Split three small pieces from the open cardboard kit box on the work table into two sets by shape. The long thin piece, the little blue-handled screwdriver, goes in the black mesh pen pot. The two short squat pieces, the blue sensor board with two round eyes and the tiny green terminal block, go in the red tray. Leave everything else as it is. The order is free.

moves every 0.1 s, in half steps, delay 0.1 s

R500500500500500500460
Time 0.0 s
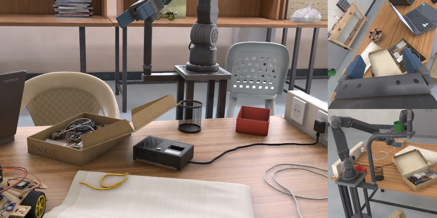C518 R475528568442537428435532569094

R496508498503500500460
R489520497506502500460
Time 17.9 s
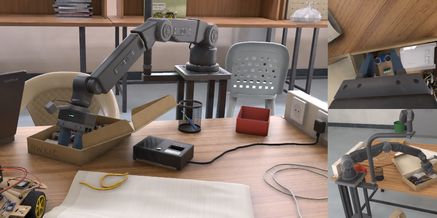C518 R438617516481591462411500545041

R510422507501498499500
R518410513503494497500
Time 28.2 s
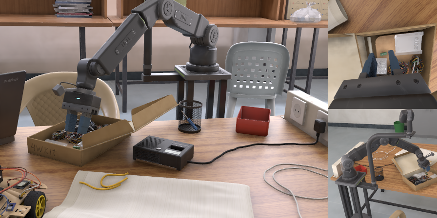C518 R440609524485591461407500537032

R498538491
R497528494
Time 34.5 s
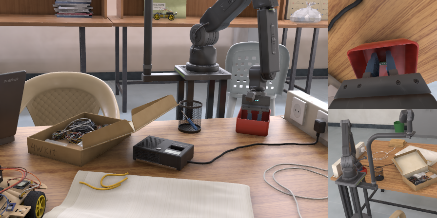C518 R584621583494595471403502526020

hold
hold
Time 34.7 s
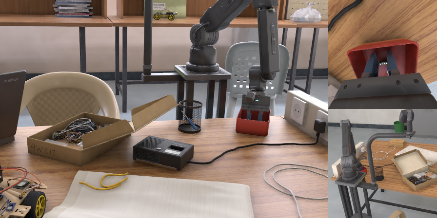C518 R584621583494595471403502526028

hold
R500494500
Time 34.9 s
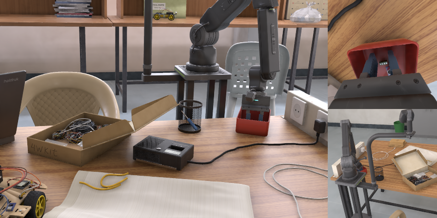C518 R584621583494595471403502526029

R501484499499502496500
R501468499499502490500
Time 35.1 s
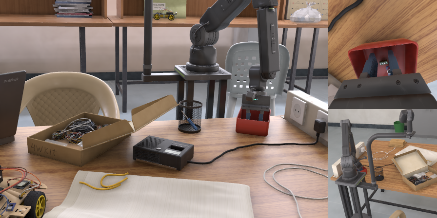C518 R584619583495595470404503526029

R503448497498504483500
R507432493495504477500
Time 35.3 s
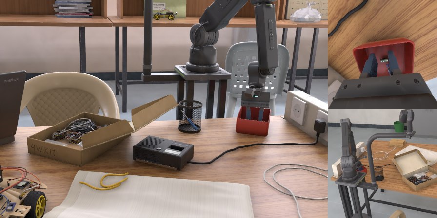C518 R585616583498595470404506527029

R512424489493504471500
R515424484493504469500
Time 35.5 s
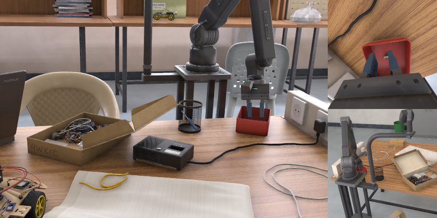C518 R585608582506595468405516528029

R518430481494504470500
R515442481494504476500
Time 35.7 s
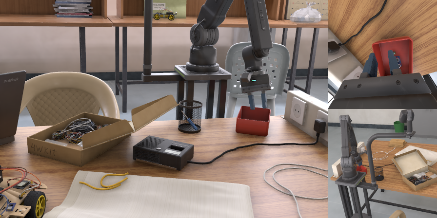C518 R587600581516592465408527529029

R511460485494502484500
R506476492496500490500
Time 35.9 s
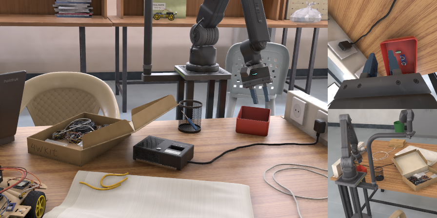C518 R589594578524590463411536529029

hold
R501498499
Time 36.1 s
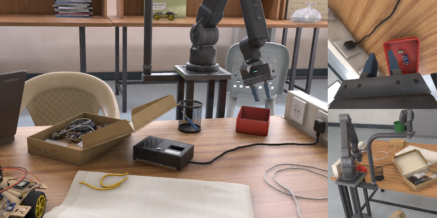C518 R589593578526589462412538529029

hold
hold
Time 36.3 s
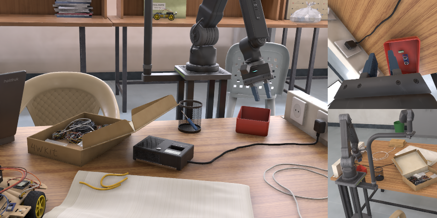C518 R589593578526589462412538529029

hold
hold
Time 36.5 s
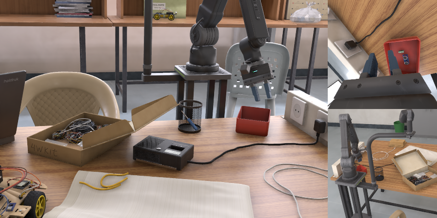C518 R589593578526589462412538529029

hold
hold
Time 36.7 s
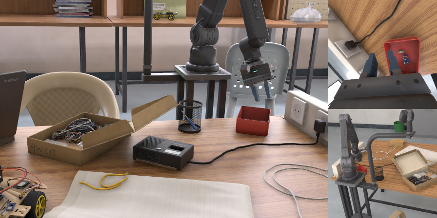C518 R589593578526589462412538529029

hold
hold
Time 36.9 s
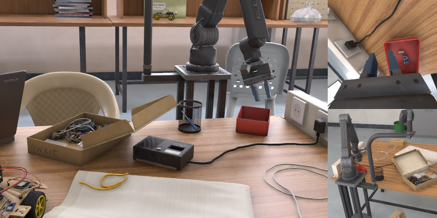C518 R589593578526589462412538529029

hold
hold
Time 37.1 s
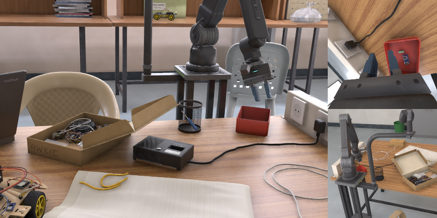C518 R589593578526589462412538529029

done
